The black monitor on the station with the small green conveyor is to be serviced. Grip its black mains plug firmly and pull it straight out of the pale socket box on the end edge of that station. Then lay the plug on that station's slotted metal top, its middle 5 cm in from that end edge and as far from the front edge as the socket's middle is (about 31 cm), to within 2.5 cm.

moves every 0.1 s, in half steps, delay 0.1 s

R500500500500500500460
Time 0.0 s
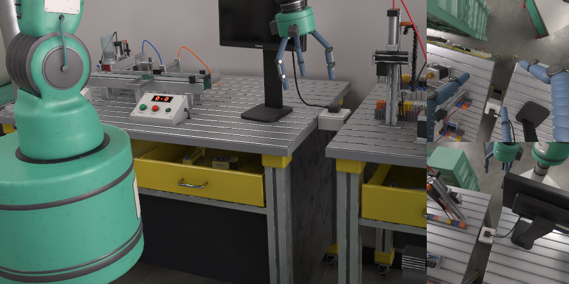C521 R556608641516599495414512450128e468453583

R505502505502500498460
R514506513507498495460
R527512528514498490500
R544522545521496486460
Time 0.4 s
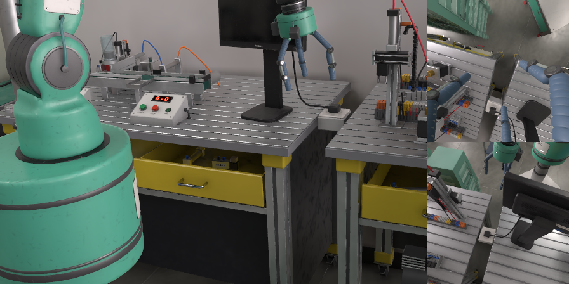C521 R559610644519598500415517450106e469454584

R560528560528494483462
R570534570530492479500
R575536575528494479500
R577540578524494482500
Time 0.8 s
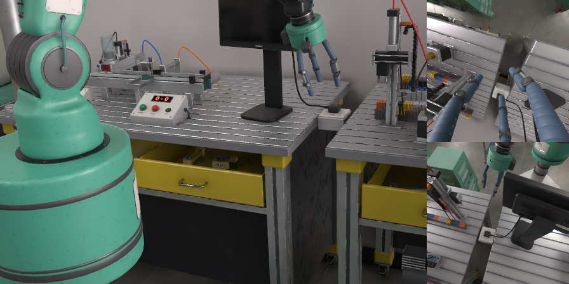C521 R572617658531593519421536451068e476460587

R577542576517494485500
R576544571512494488500
R569548574507496495500
R567552576503496505500
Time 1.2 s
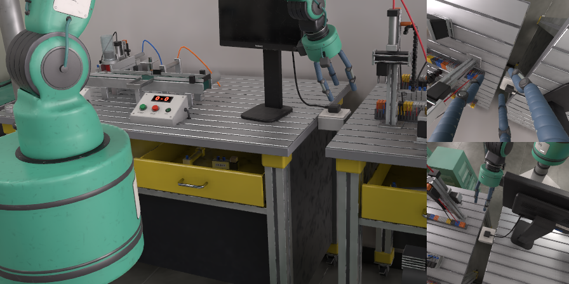C521 R588626673536589528425545452068e487473596

R556552580501494515500
R543550584499494526500
R524542578494494531500
R507530569490496533500
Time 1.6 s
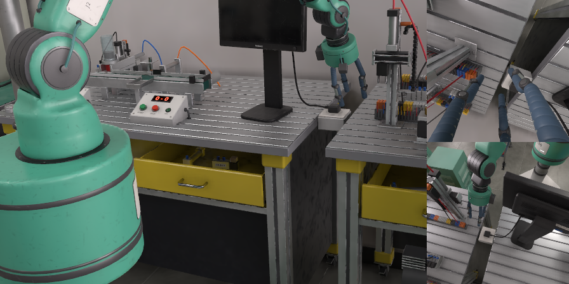C521 R597636690519595526420531448068e500492606

R493516556488498532500
R487508548486498530500
R485508534487498524500
R488504522491500517500
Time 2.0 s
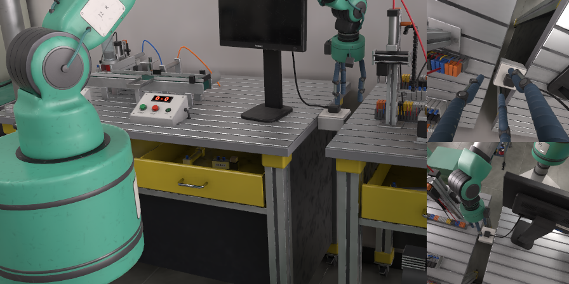C521 R595639699500598517417510445068e506504614

R492502511494500509500
R495502505
R498500502500500502500
hold
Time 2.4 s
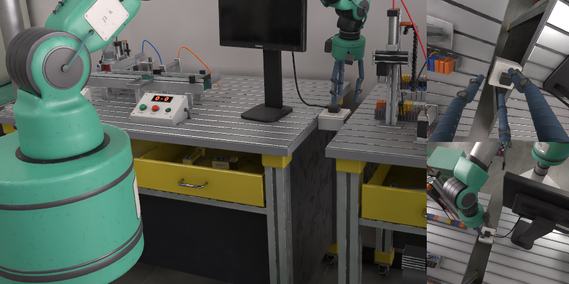C521 R594640701494599514417503445068e509512618

hold
R500498500
hold
hold
R500498500
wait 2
R497504506497500504500
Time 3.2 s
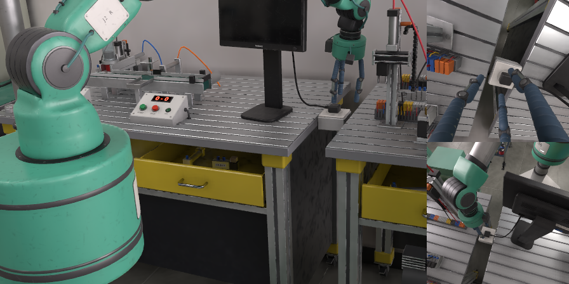C521 R594640701494599514417502445068e509512618

R492512511495500507500
R487522514492500511500
R486528512492500509500
R490528510495500507500
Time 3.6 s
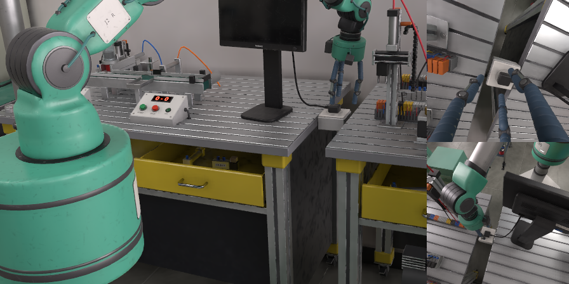C521 R592642703488599509417496445068e511520621

R491530506
R495522503498500502500
R496516501
hold
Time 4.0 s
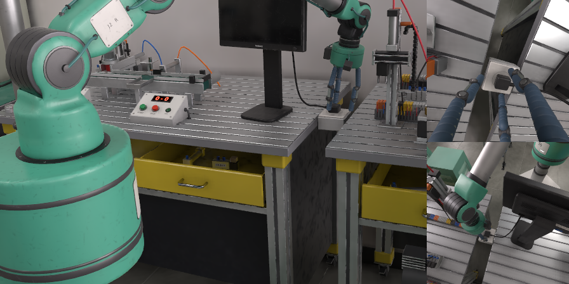C521 R590648704486599507417492445068e511525623

R500504500
hold
hold
R500500500500500500460
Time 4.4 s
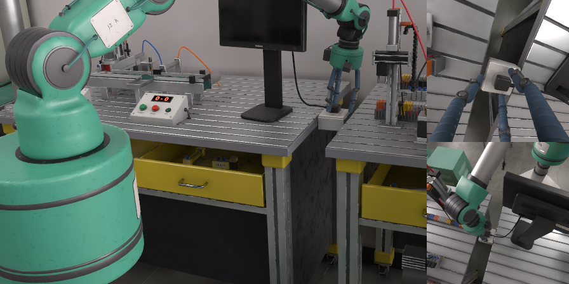C521 R590649705486599507417492445068e511526623

R500498500500500500460
R500492500500500500460
R500484500
R500478500
R500478500500500500460
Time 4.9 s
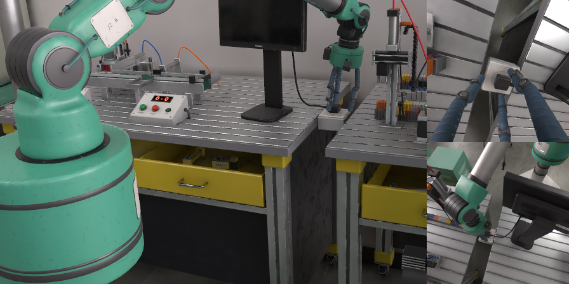C521 R590647705486599507417492445059e511525623

R500474500500500500460
R500464500
R500456500
R500454500
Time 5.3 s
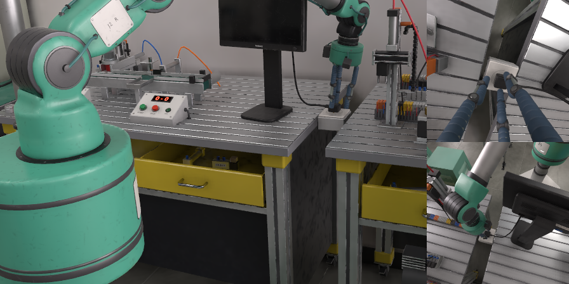C521 R590645705487599507417492445040e510523623

R500472500
R498484498
R500486500
R500492500
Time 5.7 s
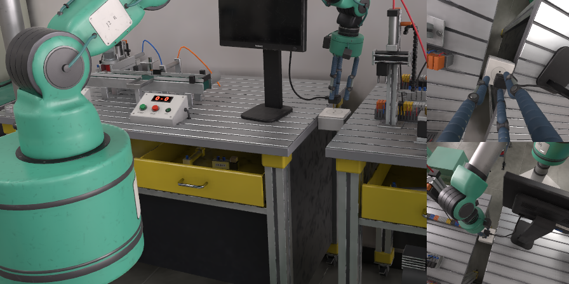C521 R590638705486599507417492445040e510519622

hold
R498500498502500502500
hold
Re493518493
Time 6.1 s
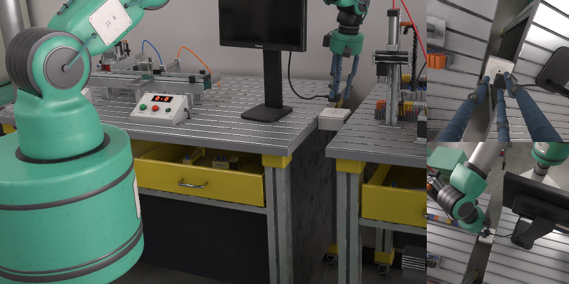C521 R590637705486599507417492445040e510519622

hold
hold
R500498500
R498498502
